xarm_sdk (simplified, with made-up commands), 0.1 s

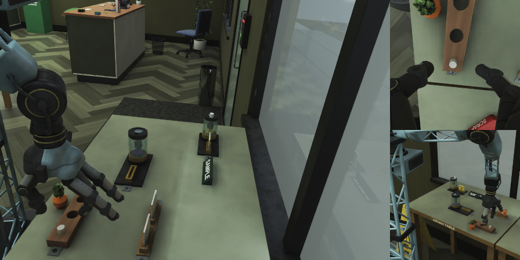R 339 -466 948, 0 1 -100, 99 -14 0, 72, tips 0 -49 175, 30 124 157, 0 46 178, -30 124 157. Camera 521 -1028 1446, 18 87 -46, 98 -16 8
arm.set_servo_cartesian([338.5, -466.0, 947.6, -180.0, -0.3, 81.9])
arm.set_gripper_position(402)
arm.move_thumb(0.0, -48.8, 175.4)
arm.move_index(30.3, 124.0, 157.3)
arm.move_middle(0.0, 46.4, 178.4)
arm.move_ring(-30.3, 124.4, 156.9)

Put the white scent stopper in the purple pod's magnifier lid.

arm.set_servo_cartesian([331.8, -478.0, 935.5, -180.4, -0.1, 77.9])
arm.set_gripper_position(405)
arm.move_thumb(0.0, -49.5, 175.5)
arm.move_index(30.3, 123.7, 157.5)
arm.move_middle(0.0, 47.2, 177.7)
arm.move_ring(-30.3, 124.4, 156.8)
